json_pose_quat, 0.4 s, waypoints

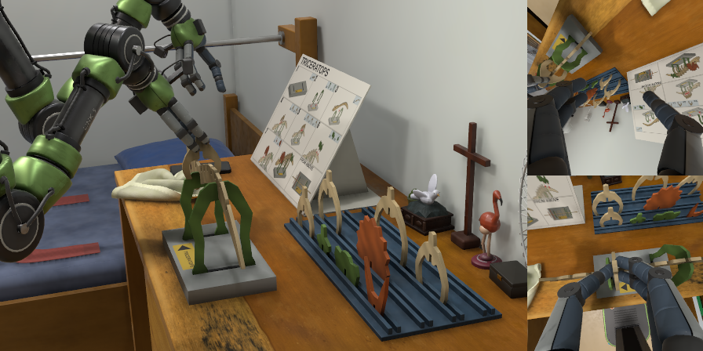R 463 64 220, 58 -8 -81, -5 -100 6, 0, tips 0 -9 145, 12 8 146, -12 9 146. L 537 295 268, 23 -46 -86, 68 70 -20, 79, tips 0 49 145, 12 -48 147, -12 -47 147. Base. Camera 227 -1244 593, 25 91 -32, 96 -28 -4
{"right": {"position": [0.463, 0.064, 0.220], "rotation": [0.036, 0.952, -0.015, 0.304], "gripper": 0.000, "thumb": [0.000, -0.009, 0.145], "index": [0.012, 0.008, 0.146], "middle": [-0.012, 0.009, 0.146]}, "left": {"position": [0.537, 0.295, 0.268], "rotation": [0.195, 0.337, 0.902, -0.185], "gripper": 0.079, "thumb": [0.000, 0.049, 0.145], "index": [0.012, -0.048, 0.147], "middle": [-0.012, -0.047, 0.147]}, "base": [0.000, 0.000, 0.000]}

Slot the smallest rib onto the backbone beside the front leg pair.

{"right": {"position": [0.464, 0.063, 0.215], "rotation": [0.033, 0.951, -0.015, 0.307], "thumb": [0.000, 0.007, 0.138], "index": [0.012, -0.007, 0.139], "middle": [-0.012, -0.006, 0.139]}, "left": {"position": [0.537, 0.296, 0.268], "gripper": 0.080, "middle": [-0.012, -0.048, 0.147]}}
